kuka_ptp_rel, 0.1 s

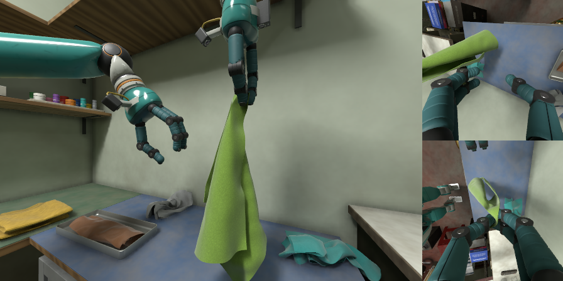R joints 125 20 -75 64 106 -97 72, 451 103 1196, 17 0 -98, 98 0 17, 0, tips 0 -3 146, 12 5 148, -12 2 146. L joints 67 88 -44 107 118 -73 -51, 443 265 1096, 19 -49 -85, 0 86 -50, 45, tips 0 32 145, 12 -30 147, -12 -30 147. Torso joints 487. Base. Head 26 0. Camera 189 39 1118, 90 43 0, 43 -90 0

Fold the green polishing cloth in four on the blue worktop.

R: PTP_REL {A1 0.27, A2 0.12, A3 0.09, A4 0.20, A5 0.01, A6 -0.09, A7 0.19}
L: PTP_REL {A1 -2.83, A2 -1.38, A3 4.61, A4 0.03, A5 -1.45, A6 -1.94, A7 1.01}
L: GRIP(44.9)
